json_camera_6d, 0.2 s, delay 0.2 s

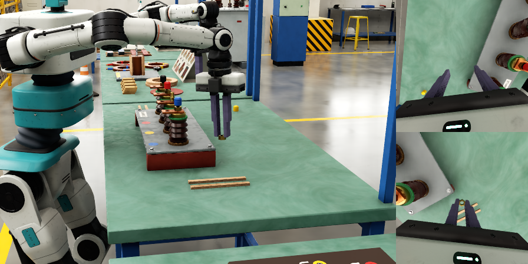R 68 0 1460, 5 96 27, 90 7 -44, 18. L 43 -168 1847, 3 96 26, -80 18 -57, 76. Base. Camera 532, 0 -96 -28
{"right": {"position": [0.068, 0.000, 1.460], "rotation": [0.442, -0.262, 0.858, 0.896, 0.075, -0.439], "gripper": 0.018}, "left": {"position": [0.043, -0.168, 1.847], "rotation": [0.600, 0.190, -0.777, -0.799, 0.184, -0.573], "gripper": 0.076}, "base": [0.000, 0.000, 0.000]}

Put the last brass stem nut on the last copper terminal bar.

{"right": {"position": [0.046, -0.033, 1.486], "rotation": [-0.049, -0.260, 0.964, 0.999, -0.035, 0.042], "gripper": 0.000}, "left": {"position": [0.096, -0.173, 1.952], "rotation": [0.768, 0.125, -0.628, -0.638, 0.236, -0.733], "gripper": 0.037}, "base": [0.000, 0.000, 0.000]}
